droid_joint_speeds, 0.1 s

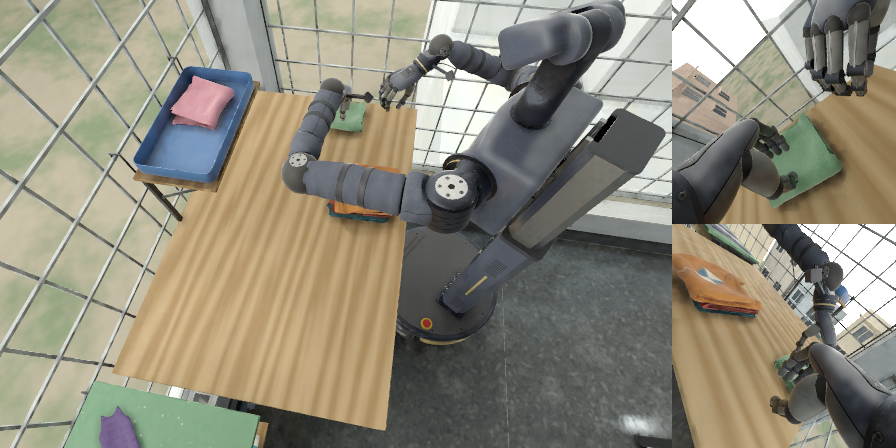R joints 28 48 -28 120 80 -65 -23, 455 -128 82, 10 24 -97, 37 89 26, 31, tips 15 24 124, 21 70 125, 4 70 125, -13 70 122, -28 72 109. L joints 83 28 -92 91 78 -44 8, 574 -13 63, 3 -5 -100, -53 84 -6, 34, tips 15 -24 124, 21 -72 125, 4 -74 125, -13 -74 122, -27 -76 109. Torso joints 619. Base. Camera -18 641 934, 32 -32 -89, -73 -68 -2

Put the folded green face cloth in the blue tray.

[0.01, -0.01, -0.01, 0.00, -0.01, 0.00, 0.01, 0.68, 0.000, 0.000, 0.000, 0.000, 0.000, 0.000, 0.000, 0.000, 0.000, 0.000, 0.000, 0.000, 0.000, 0.000, 0.000, -0.18, 0.23, 0.01, 0.19, -0.22, 0.31, 0.05, 0.60, 0.000, 0.000, 0.000, 0.000, 0.000, 0.000, 0.000, 0.000, 0.000, 0.000, 0.000, 0.000, 0.000, 0.000, 0.000, 0.000, 0.000, 0.000, 0.00]
